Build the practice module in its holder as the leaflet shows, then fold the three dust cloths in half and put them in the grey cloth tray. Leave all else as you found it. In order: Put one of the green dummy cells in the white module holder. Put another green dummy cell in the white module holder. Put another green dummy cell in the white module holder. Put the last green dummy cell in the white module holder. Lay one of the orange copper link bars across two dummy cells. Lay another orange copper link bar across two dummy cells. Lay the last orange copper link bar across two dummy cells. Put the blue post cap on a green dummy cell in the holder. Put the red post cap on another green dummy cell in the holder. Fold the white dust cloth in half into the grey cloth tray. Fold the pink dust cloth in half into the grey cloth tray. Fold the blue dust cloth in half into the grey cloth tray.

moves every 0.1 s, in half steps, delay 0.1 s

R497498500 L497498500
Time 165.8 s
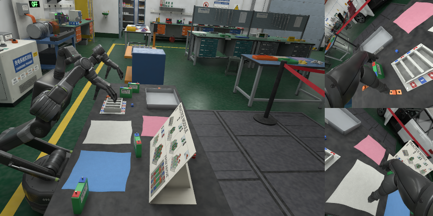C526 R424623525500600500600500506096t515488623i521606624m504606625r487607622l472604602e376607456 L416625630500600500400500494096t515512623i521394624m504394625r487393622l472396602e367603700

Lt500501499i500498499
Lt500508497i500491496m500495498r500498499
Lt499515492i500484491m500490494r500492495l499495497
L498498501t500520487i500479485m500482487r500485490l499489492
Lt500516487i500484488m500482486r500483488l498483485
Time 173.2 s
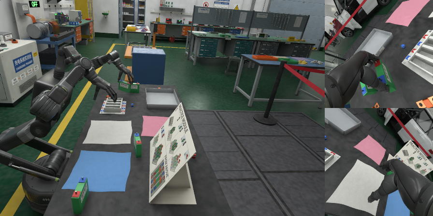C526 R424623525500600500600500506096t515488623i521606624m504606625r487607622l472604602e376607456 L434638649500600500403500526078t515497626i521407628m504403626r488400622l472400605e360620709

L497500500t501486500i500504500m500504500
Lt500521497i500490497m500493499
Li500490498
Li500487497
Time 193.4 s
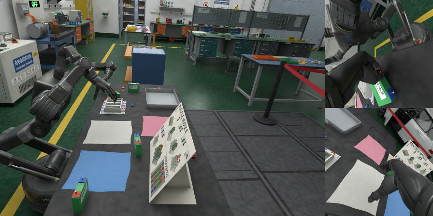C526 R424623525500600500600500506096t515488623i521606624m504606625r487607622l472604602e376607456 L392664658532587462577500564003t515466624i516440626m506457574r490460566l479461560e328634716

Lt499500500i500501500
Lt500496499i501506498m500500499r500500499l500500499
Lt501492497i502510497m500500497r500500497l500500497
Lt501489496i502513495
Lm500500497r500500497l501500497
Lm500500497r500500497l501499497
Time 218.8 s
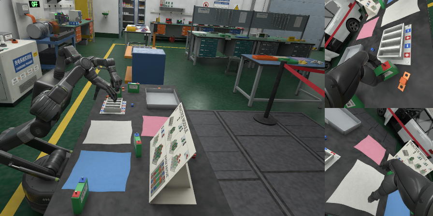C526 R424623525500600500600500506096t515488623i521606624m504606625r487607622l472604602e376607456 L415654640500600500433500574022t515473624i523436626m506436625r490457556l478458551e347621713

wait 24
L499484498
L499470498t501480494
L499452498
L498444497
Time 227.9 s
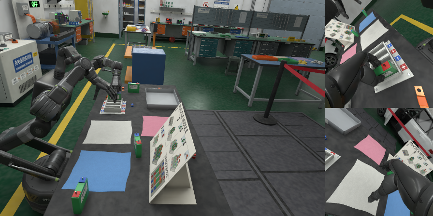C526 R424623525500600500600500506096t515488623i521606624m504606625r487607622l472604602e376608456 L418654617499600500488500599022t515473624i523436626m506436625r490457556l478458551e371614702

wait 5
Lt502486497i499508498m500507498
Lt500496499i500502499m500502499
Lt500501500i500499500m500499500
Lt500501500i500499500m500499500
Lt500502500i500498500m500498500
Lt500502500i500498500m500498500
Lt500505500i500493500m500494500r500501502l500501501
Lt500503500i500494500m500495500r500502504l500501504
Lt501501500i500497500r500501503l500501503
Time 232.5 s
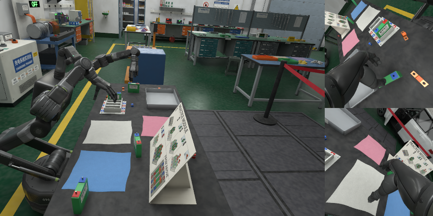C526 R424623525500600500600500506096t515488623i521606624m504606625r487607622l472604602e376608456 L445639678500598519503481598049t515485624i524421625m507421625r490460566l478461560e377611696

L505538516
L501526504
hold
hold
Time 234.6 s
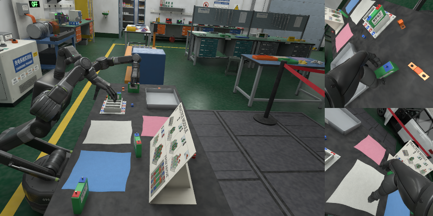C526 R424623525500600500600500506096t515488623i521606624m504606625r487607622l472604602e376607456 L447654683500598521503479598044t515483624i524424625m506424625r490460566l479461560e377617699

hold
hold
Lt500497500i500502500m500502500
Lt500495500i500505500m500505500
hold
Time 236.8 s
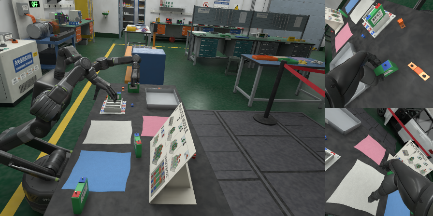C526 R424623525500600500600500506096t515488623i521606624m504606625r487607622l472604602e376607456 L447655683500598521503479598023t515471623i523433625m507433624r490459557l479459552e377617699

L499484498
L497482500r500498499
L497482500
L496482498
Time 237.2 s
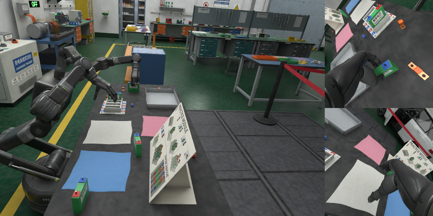C526 R424623525500600500600500506096t515488623i521606624m504606625r487607622l472604602e376607456 L448654683500598521503479598023t515471623i523433625m507433625r490457556l478458551e377616699

L498484497
hold
L499494498
hold
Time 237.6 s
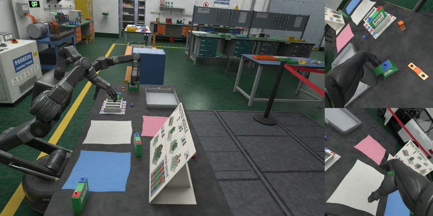C526 R424623525500600500600500506096t515488623i521606624m504606625r487607622l472604602e376607456 L447652683500598521503479598023t515471623i523433625m507433625r490457556l478458551e377616698

hold
L497480500
L497462500
L498440497
L498430497
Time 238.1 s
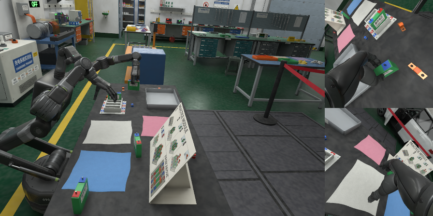C526 R424623525500600500600500506096t515488623i521606624m504606625r487607622l472604602e376607456 L447648683500598521503479598023t515471623i523433625m507433625r490457556l478458551e378615698

L498422497
L498418497e514460469
Re501500502 L494420492e514458469
L491424485
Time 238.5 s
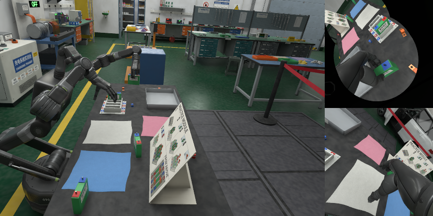C526 R424623525500600500600500506096t515488623i521606624m504606625r487607622l472604602e375607456 L448634683500598520503480598023t515471623i523433625m507433625r490457556l478458551e380609694

L485446464500498500500
L481460446499496498500
L473478432
L469488430497496500500
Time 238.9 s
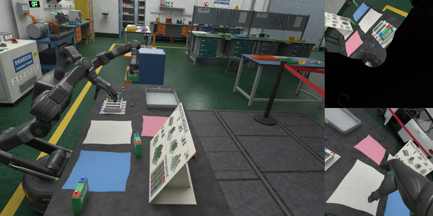C526 R425623525500600500600500506096t515488623i521606624m504606625r487607622l472604602e376607456 L445625675501598520502480598023t515471623i523433625m507433625r490457556l478458551e380604691

L471496426e481498512
L472498428497496500500
L474498427497496500500
L472496428
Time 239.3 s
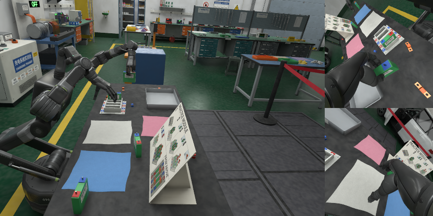C526 R424623525500600500600500506096t515488623i521606624m504606625r487607622l472604602e376607456 L440624662500598519500481598023t515471623i523433625m507433625r490457556l478458551e376604694

L472496428497498500500
L472496428497496500500e499496498
L472496428e498492497
L472496428497496500500e499492496
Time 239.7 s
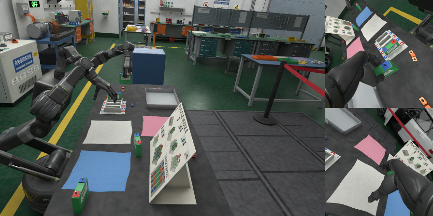C526 R424623525500600500600500506096t515488623i521606624m504606625r487607622l472604602e376607456 L435624648500598518497482598023t515471623i523433625m507433625r490457556l478458551e375604695

L472494428496498498500e502490493
L472496428496498498500e502492493
L472496428497496500500t501485496i500508498m499510496e506488488
L472496428497496500500e507488487
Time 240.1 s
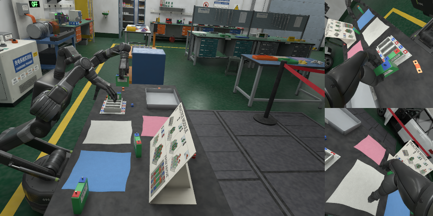C526 R424623525500600500600500506096t515488623i521606624m504606625r487607622l472604602e376607456 L430624634501599516496484599023t515471623i523433625m507433625r490457556l478458551e375602694

L472496428e509484483
L472494428497498500500e511484481
L471496426497496500500e513486480
L472498428496496501500e513486480
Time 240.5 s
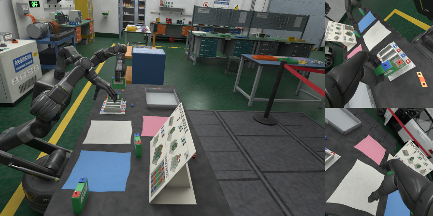C526 R424623525500600500600500506096t515488623i521606624m504606625r487607622l472604602e376607456 L425624620500599515494485599023t515471624i524433625m506434625r490457556l478458551e377599691

L473506432e513488480
L475516438497498500500e511488481
L481538456
L488554474499498498500
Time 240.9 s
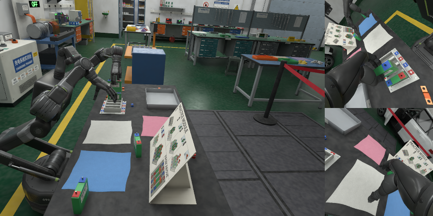C526 R424623525500600500600500506096t515488623i521606624m504606625r487607622l472604602e376608456 L421627607500599514492486599023t515471624i524433625m506434625r490457556l478458551e379596687

L492562493
L497558502
L498544504
L497530502
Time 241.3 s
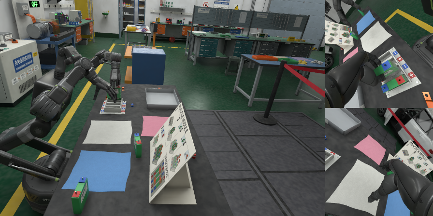C526 R424623525500600500600500506096t515488623i521606624m504606625r487607622l472604602e376607456 L420638606500599513491487599023t515471624i524433625m506434625r490457556l478458551e381600688

L497514502
hold
hold
hold
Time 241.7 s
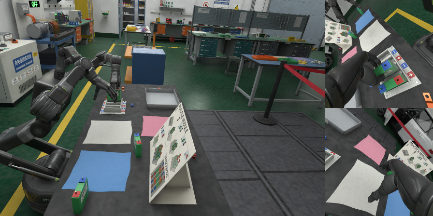C526 R424623525500600500600500506096t515488623i521606624m504606625r487607622l472604602e376607456 L420642606500599513491487599023t515471624i524433625m506434625r490457556l478458551e381602689

Le497494500
L498500501498500501500
L497504500
L498510501
L498510501501500502500
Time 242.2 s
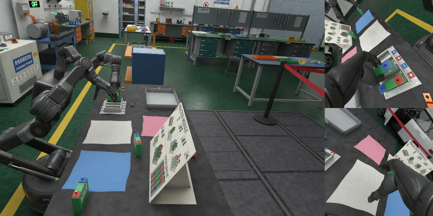C526 R424623525500600500600500506096t515488623i521606624m504606625r487607622l472604602e375607456 L420642606500599513491487599023t515471624i524433625m506434625r490457556l478458551e381602689

L498510501
L497510500
L497510500
L498508501
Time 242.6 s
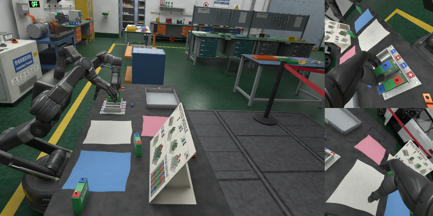C526 R424623525500600500600500506096t515488623i521606624m504606625r487607622l472604602e376607456 L420645606499599513491487599023t515471624i524433625m506434625r490457556l478458551e381603689

L498508501
L498508501
L497510500
L497508500
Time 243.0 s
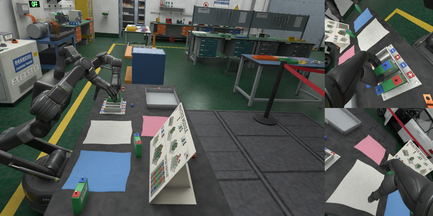C526 R424623525500600500600500506096t515488623i521606624m504606625r487607622l472604602e376607456 L420647606499599513491487599023t515471624i524433625m506434625r490457556l478458551e382604690

L498508501
L498508501
L498510501
L497510500
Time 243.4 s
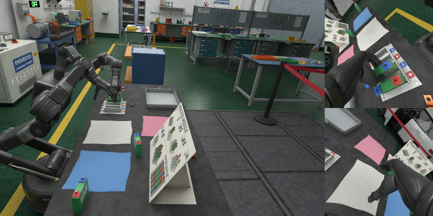C526 R424623525500600500600500506096t515488623i521606624m504606625r487607622l472604602e376607456 L420650606499599513491487599023t515471624i524433625m506434625r490457556l478458551e382605690

L497510500
L497508500e500500500
L498508501e500500500
L498508501e498502504
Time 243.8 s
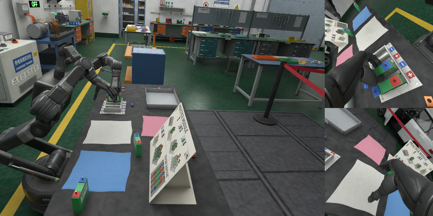C526 R424623525500600500600500506096t515488623i521606624m504606625r487607622l472604602e376607456 L420652606499599513491487599023t515471624i524434625m506434625r490457556l478458551e382606690

L498506501e503506500
Le501504502
hold
hold
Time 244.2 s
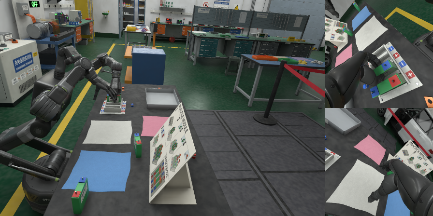C526 R424623525500600500600500506096t515488623i521606624m504606625r487607622l472604602e376607456 L420654606499599513491487599023t515471624i524434625m506434624r490457556l478458551e382606691

hold
L498500501t501487497i499506499m500508497
Lt500495499i500502500m500503499
L497502500t500501500i500499500m500499500
Lt500501500i500499500
Lt500501500i500498500m500498500
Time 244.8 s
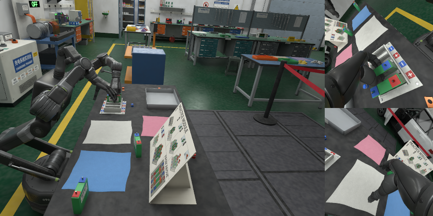C526 R424623525500600500600500506096t515488623i521606624m504606625r487607622l472604602e376607456 L420654606499599513491487599025t515472624i524433625m506433625r490457556l478458551e382606691

Li500499500m500499500
hold
L498498501i500501500
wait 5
Lt500500499
hold
hold
hold
L498478504t500501500i500499500m500499500
L498454507t500504501i500498500m500497500
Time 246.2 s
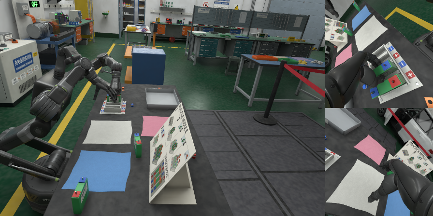C526 R424623525500600500600500506096t515488623i521606624m504606625r487607622l472604602e376607456 L420654606499599513491487599027t515473623i524432625m506432625r490457556l478458551e382606691

L497424512t500508501i500495500m500495500r500501502l500501503e486474498
L497412522500498500500t500505501m500497500r500503503l500501504e478468501
L498426540498494501500t500505500i500494500m500495500r500502506l500501503
L499450551500488500500t500503500i500496500r500501503l501502503
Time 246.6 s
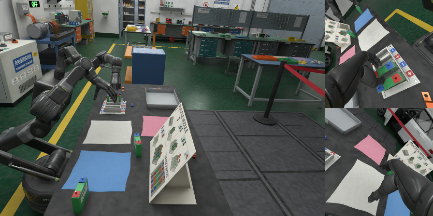C526 R424623525500600500600500506096t515488623i521606624m504606625r487607622l472604602e376608456 L420643608499599513491487599037t515479624i524428625m506427625r490458558l478459554e380602691

L498478550499478498500r500500502l501501503
L500490540499468498500t500502500i500499500r500500502l501501503
L499498544499462498500
L500498556499462498500r500500502l500500502
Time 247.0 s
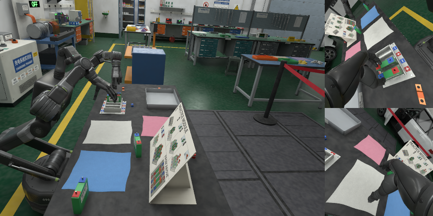C526 R424623525500600500600500506096t515488623i521606624m504606625r487607622l472604602e376607456 L420637617498599512478488597044t515482624i524424625m506424625r490459562l479461557e373602696

L499498564498462497500r500500502e447512536
L500498566498462497500i500499500m500499500r500500502
L500500566499460496500r500500502
L500500566500462497500
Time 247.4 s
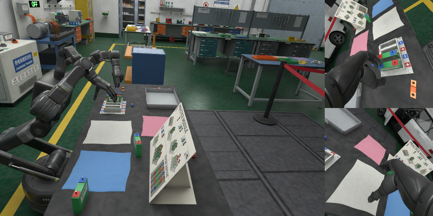C526 R424623525500600500600500506096t515488623i521606624m504606625r487607622l472604602e376608456 L420637628496599509454490588045t515483624i524423625m506424625r490459564l478461559e364605702

L500500566499462498500
L500498566499462498500t500501500
L500498566498460497500
L500498566500462497500
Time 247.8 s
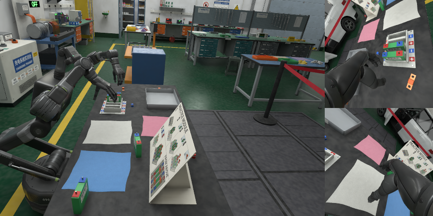C526 R424623525500600500600500506096t515488623i521606624m504606625r487607622l472604602e376608456 L421637640496600507433492574046t515483624i524423625m506423625r490459566l479461559e355610708

L498500567500462497500e469534519
L500498566500462497500i500499500m500499500
L500498566498460497500
L500498566499462498500t500501500
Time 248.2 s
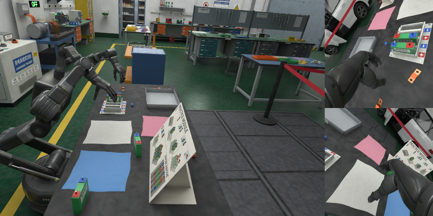C526 R424623525500600500600500506096t515488623i521606624m504606625r487607622l472604602e376607456 L421637653496600506416494554046t515484624i524422625m506423625r490459566l479461559e348616712

L500498566499462498500
L500498566500462497500
L500498566499460496500
L499498564500462497500
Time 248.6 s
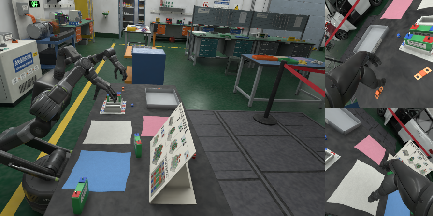C526 R424623525500600500600500506096t515488623i521606624m504606625r487607622l472604602e376607456 L421637665496600503405495531048t515484624i524422625m506422625r490459566l479461559e343620714

L499500564499462498500
L499500564499462498500
L500500566498460497500
L499498564500460497500t500501500i500499500m500499500
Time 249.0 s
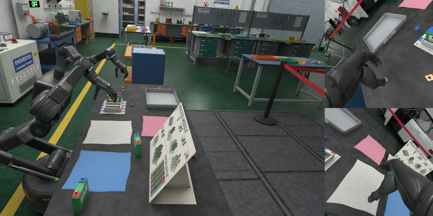C526 R424623525500600500600500506096t515488623i521606624m504606625r487607622l472604602e376607456 L421638678497600501400497507048t515484624i524422625m506422625r490459566l479461559e338624715

L500498556500462497500
L498498547500464497500
L499502541499470498500
L498510540499478498500
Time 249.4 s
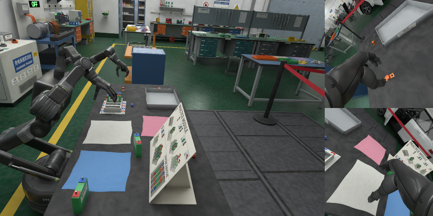C526 R424623525500600500600500506096t515488623i521606624m504606625r487607622l472604602e376607456 L422638689499600500402499481049t515485624i524421625m506421625r490459566l479461559e336626715

L498530534499494498500
L498550527502510499500
L499554516502516499500
L499542506502516499500
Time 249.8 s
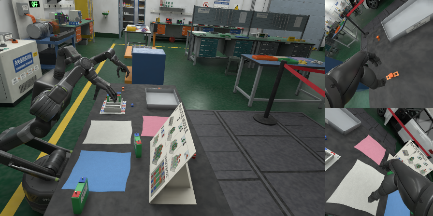C526 R424623525500600500600500506096t515488623i521606624m504606625r487607622l472604602e376607456 L422643696500600499403499475049t515485624i524421625m506421625r490459566l479461559e333630716

L499522498
L498508497500504500500
hold
hold
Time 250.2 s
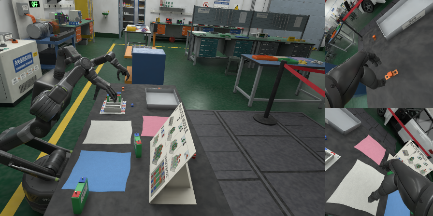C526 R424623525500600500600500506096t515488623i521606624m504606625r487607622l472604602e376607456 L422649697500600500402500482049t515485624i524421625m506421625r490459566l479461559e330633716

hold
hold
hold
L498496497
hold
hold
L499496498
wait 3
R497500502503500500500
R496502508507498502500
R495506516512498506500
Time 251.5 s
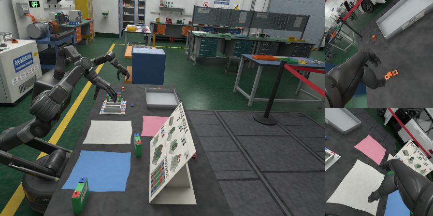C526 R424623526500600500600500506096t515488623i521606624m504606625r487607622l472604602e376607456 L422649696500600499402500482049t515485624i524421625m506421625r490459566l479461559e330633716

R494508525516496508500
R490510533523496510500e499504498
R486510541530496512500e494504495
R484510548535498516500e494504495
